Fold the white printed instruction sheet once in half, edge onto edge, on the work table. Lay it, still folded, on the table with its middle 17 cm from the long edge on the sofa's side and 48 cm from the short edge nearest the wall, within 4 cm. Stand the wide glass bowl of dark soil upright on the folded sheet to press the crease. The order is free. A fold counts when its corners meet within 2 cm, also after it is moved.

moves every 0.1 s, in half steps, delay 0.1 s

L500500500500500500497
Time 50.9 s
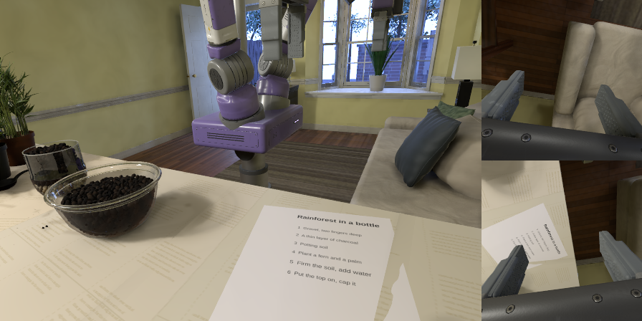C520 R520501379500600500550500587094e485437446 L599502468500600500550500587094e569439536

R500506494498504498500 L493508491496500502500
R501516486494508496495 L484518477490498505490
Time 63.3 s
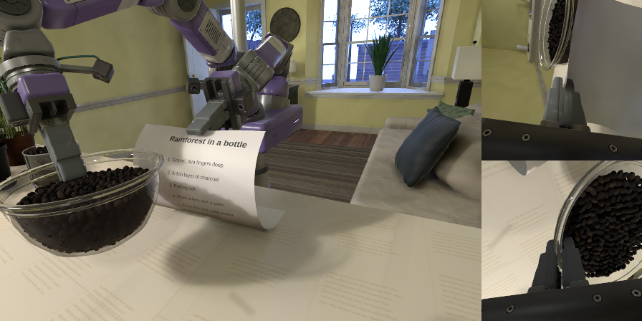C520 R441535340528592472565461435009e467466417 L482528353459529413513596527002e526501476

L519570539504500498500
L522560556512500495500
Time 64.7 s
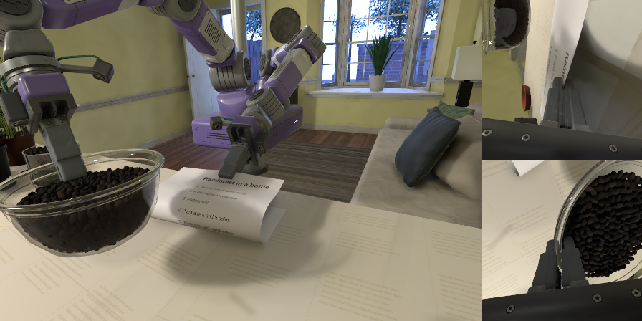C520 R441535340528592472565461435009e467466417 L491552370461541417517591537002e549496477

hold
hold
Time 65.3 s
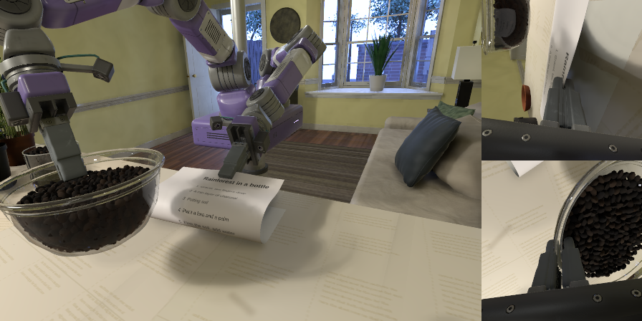C520 R441535340528592472565461435009e467466417 L491551370461541417517591537002e549496477

hold
hold
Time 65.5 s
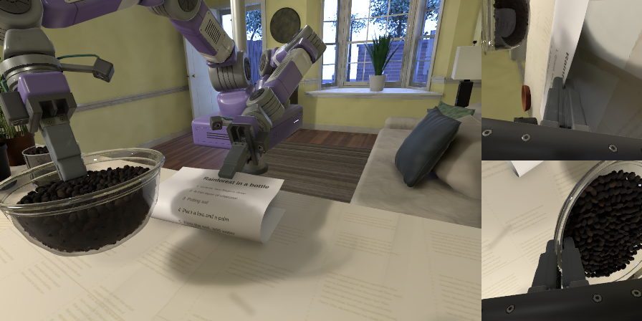C520 R441535340528592472565461435009e467466417 L491551370461541417517591537002e549496477

hold
R513492513 L500498504
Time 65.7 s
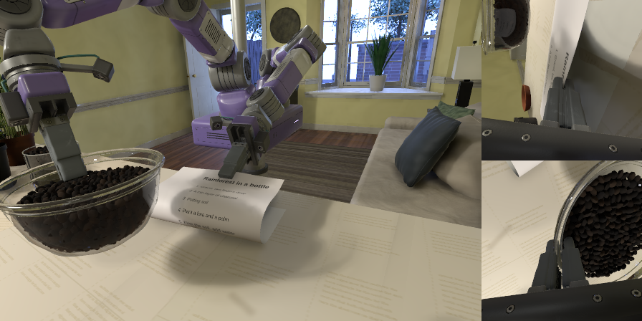C520 R441535340528592472565461435009e467466417 L491551370461541417517591537002e549496477

R528494528 L502498504e496492500
R546492545 L504498506e496488502
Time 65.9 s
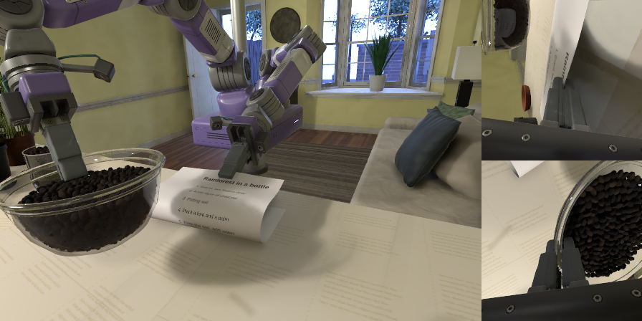C520 R443535342528592472565461435009e469462419 L490552370461541417517591537002e548496477

R557492556 L502498506e500494502
R565492561 L500498506e504498502
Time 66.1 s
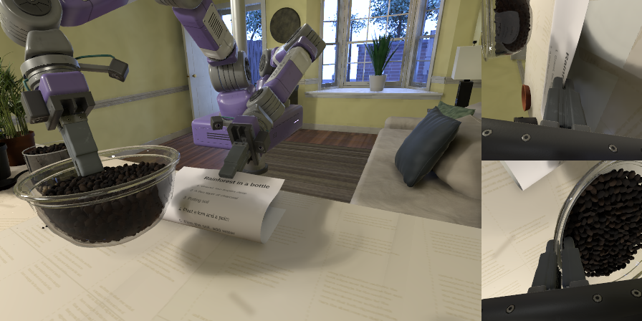C520 R447535345528592472565461435009e471459421 L491551370461541417517591537002e548495477

R567492565 L500500506e506500502
R565490563 L502498506e506498502
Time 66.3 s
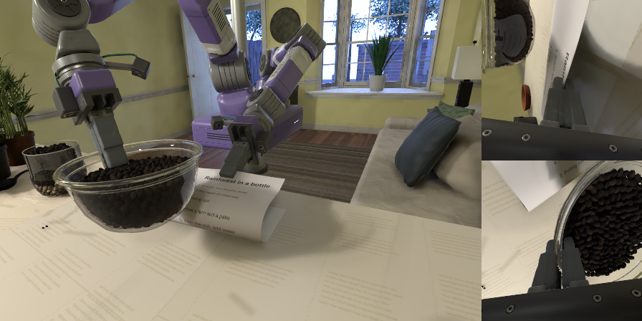C520 R454535352527592472565461435009e473452427 L491551371461541417517591537002e549495477

R563494561 L502500506e504500500
R554504552 L500506502502500498500e496498500
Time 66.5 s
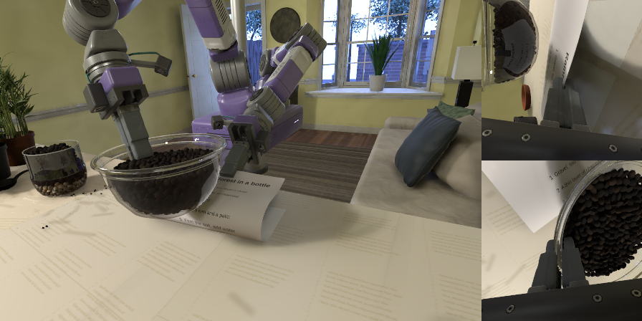C520 R461535358527592472565461435009e475446434 L491551371461541417517591537002e549495477

R541514539 L500514502506500498500e488498497
R524526522 L500530500510500495500
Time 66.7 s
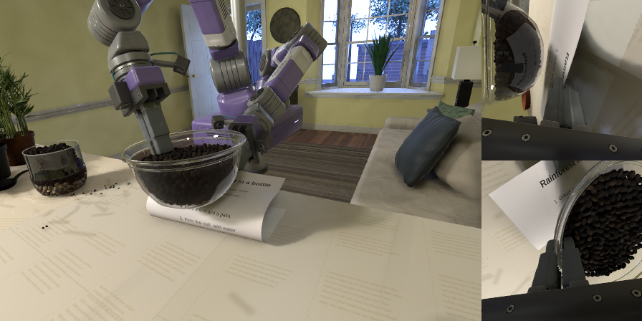C520 R467536364528592472565461435009e476442439 L491552371461541417518591537002e549494477

R509534511 L500538500513500493500
R502538504498500496500 L498540502513500493500
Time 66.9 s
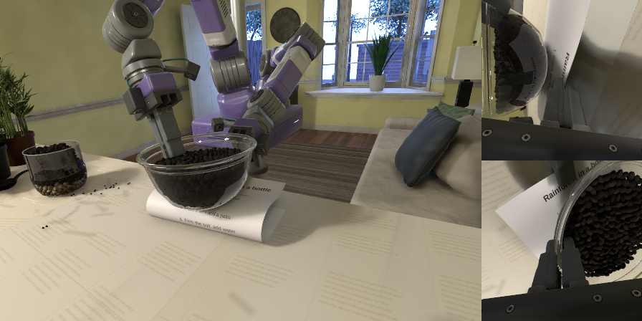C520 R471541367528592472565460435009e476442439 L491556371462546420520589542002e544494477

R500534502 L500534502512498495500
R500524502500500500500 L500522502508498497500
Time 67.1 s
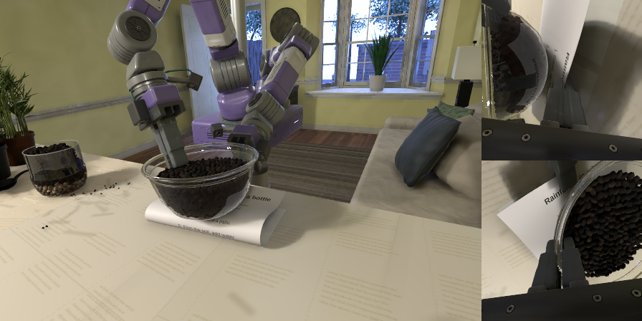C520 R470544367528592472565461435009e476443438 L491559371463550421521587545002e543494477

R500514502500500502500
R500508500500498502500
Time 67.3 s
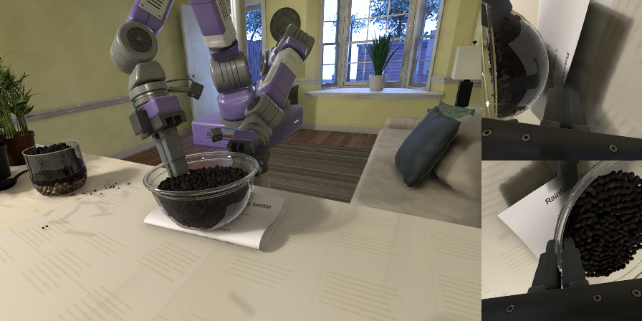C520 R470548368527593473565462434009e476445436 L491562371464553423522585548002e540495476

R500504502502500500500
R500504502502500500500
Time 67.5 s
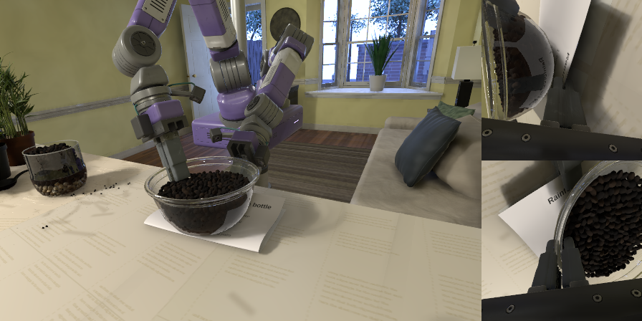C520 R470550368525594475567465434009e477446434 L491562372465553423522585548002e540494476

R500504502500500502500
hold
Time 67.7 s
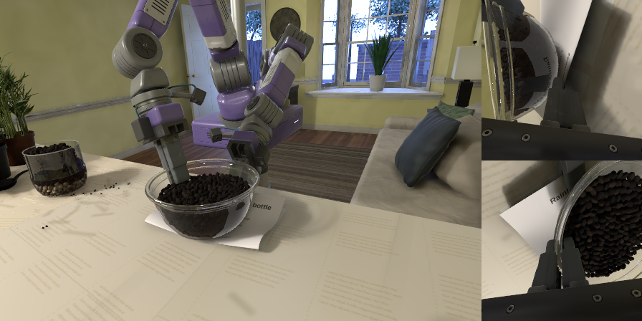C520 R470551368524594477567467434009e477446433 L491562371465553423522585548002e540494476

R500498502500500500500
hold
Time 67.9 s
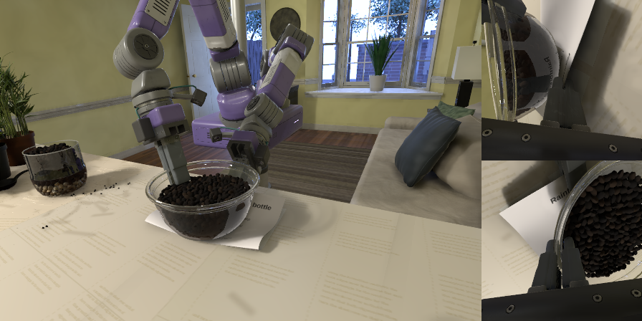C520 R470551368523594477567467433009e477446433 L491562372465553423522585548002e540495476

hold
hold
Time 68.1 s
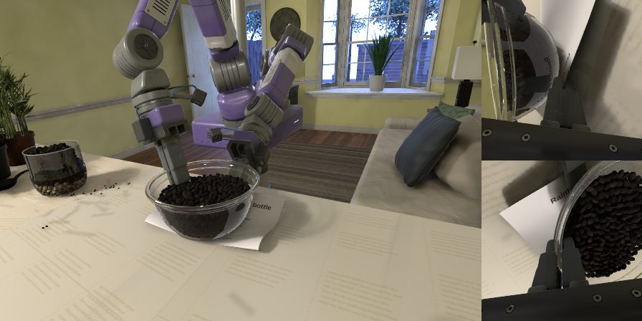C520 R470551368523594477567467433009e477446433 L491562372465553423522585548002e540494476

R502504500502500504527 L500500500500502500511
hold
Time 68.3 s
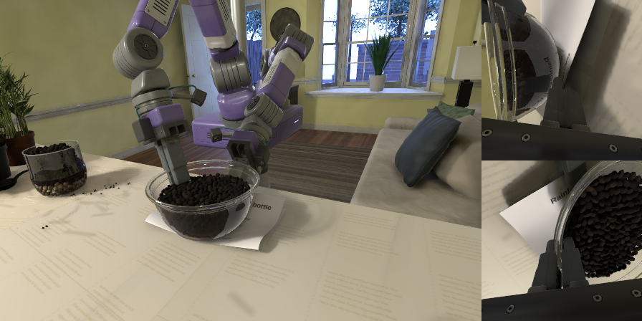C520 R470551368523595477567468433009e478446433 L491562372464553423522585548002e540495476

hold
hold
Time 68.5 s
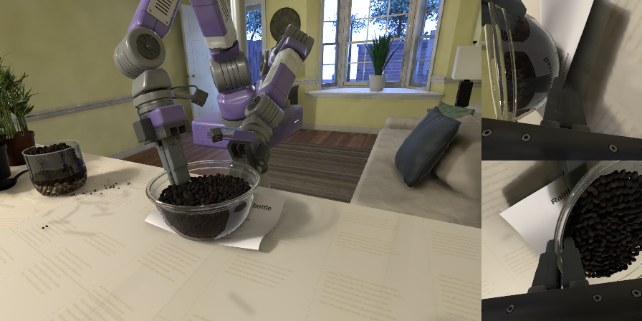C520 R470551368522595478567469433009e478446433 L491562371464553423522585548002e540495476

hold
hold
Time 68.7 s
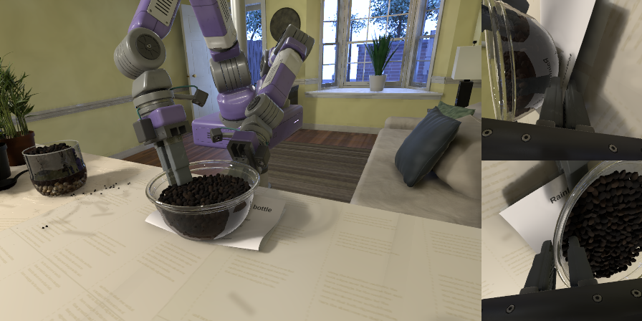C520 R470552368522595478567469433034e478446433 L491563372464553423523585548012e540495476

R498496502 L502496504
R496484504 L509496517
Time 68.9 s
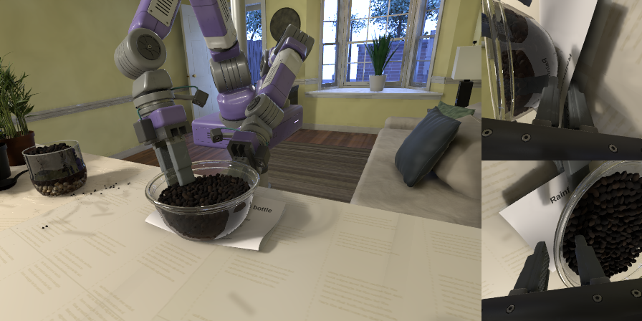C520 R470552368522595478567469433036e478446433 L491562372464553423523585548012e540495476

R494468506 L516496531500498500504
R491450509 L521492542
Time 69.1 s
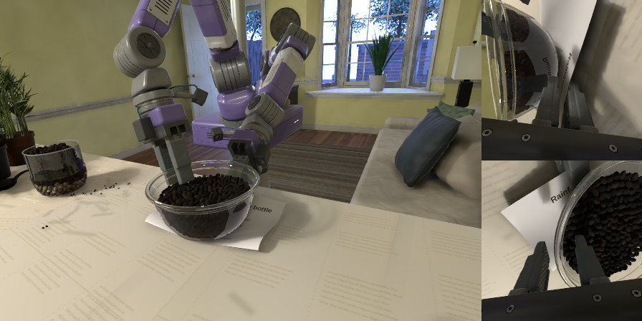C520 R470550368522595478568469433036e478445434 L492562373464553423523585548013e542493477

R487436513500500500504 L528480544500500500518
R483430515 L539462543
